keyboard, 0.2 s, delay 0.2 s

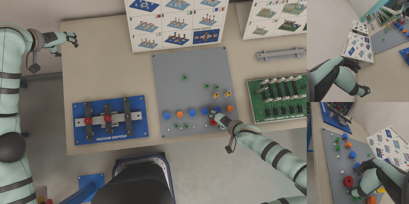R 263 999 85, 0 100 0, -62 0 78, 44, tips 12 11 105, 20 68 105, 5 68 105. L -298 746 311, 0 100 0, -79 0 -62, 50, tips 13 -8 105, 20 -71 106, 5 -71 106. Base. Camera 1042, 0 99 17, 100 0 0

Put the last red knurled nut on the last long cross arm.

R> a1 f11
